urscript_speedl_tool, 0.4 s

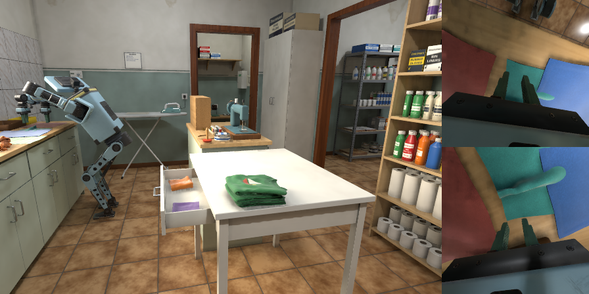R -1741 338 2216, 0 100 0, 5 0 -100, 28. L -1567 339 2251, -1 100 0, 32 1 -95, 27. Base. Camera 1291, 0 25 97, 100 -1 0

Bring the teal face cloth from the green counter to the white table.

speedl(in_tool([-0.002, 0.000, 0.018, 0.01, 0.00, 0.00]), a=5) # right
rq_move(190) # right
speedl(in_tool([0.000, 0.000, 0.015, 0.00, 0.00, 0.00]), a=5) # left
rq_move(192) # left
set_base([0.000, 0.000, 0.000])
